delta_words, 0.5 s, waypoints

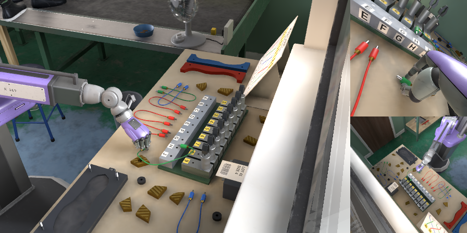R -162 948 1048, 2 100 3, 80 0 -60, 0, tips 15 34 121, 16 61 122, 6 36 85, -9 31 77, -18 32 69. Base. Camera 962, -3 61 79, 100 4 0

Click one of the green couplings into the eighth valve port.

R left 1 down 3 away 1 open 4t500497501i499503501m500501502r499500500l500500501 B500500500
